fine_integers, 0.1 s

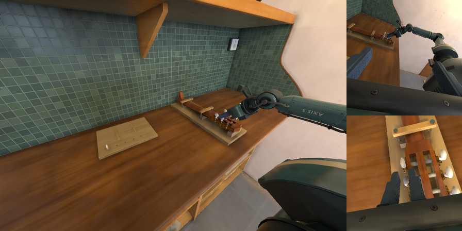R 449 -488 118, 71 11 -69, 16 -99 1, 17. L 347 164 381, 2 -99 -13, -98 -5 19, 110. Base. Head -26 32. Camera 110 -39 430, 76 -37 -53, -44 -90 0
44878,-48836,11759,-28324,-2307,-12102,1683,34697,16419,38130,14161,-11391,10282,11000,0,0,0,-4533,5578

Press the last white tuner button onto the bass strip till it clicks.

45135,-47626,13960,-28327,-2303,-12091,2983,34672,16404,38100,14161,-11390,10282,11000,2,1,0,-4531,5575
